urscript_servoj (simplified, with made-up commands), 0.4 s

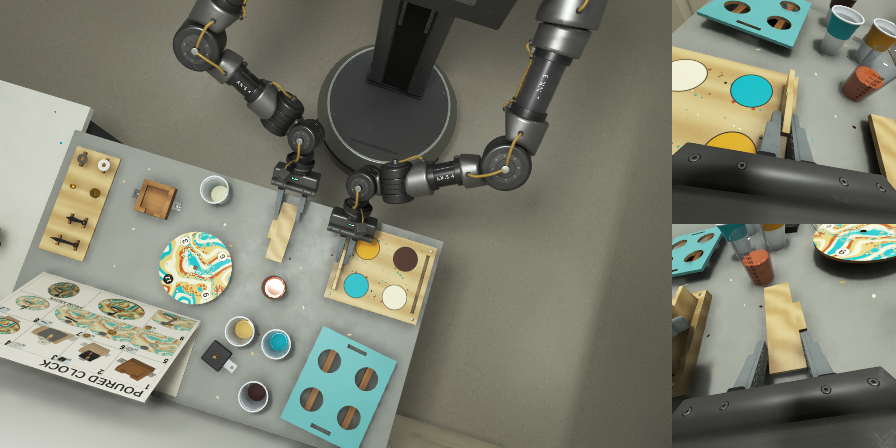R joints 53 29 -104 96 22 -65 -99, 602 -149 32, 82 2 -57, 2 -100 0, 43. L joints 58 7 -99 72 -6 -66 -75, 666 17 41, 82 2 -57, 3 -100 0, 10. Torso joints 855. Base. Camera 761 16 1344, -13 -3 -99, -32 95 1
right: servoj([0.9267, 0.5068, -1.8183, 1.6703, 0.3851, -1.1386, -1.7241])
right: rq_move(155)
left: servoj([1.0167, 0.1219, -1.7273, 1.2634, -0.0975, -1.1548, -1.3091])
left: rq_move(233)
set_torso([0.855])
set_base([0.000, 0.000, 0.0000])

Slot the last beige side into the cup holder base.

right: servoj([1.0754, 0.5384, -1.9758, 1.8150, 0.5283, -1.1147, -1.8688])
right: rq_move(178)
left: servoj([1.0301, 0.2883, -1.5488, 1.5721, -0.2594, -1.1947, -1.3420])
left: rq_move(187)
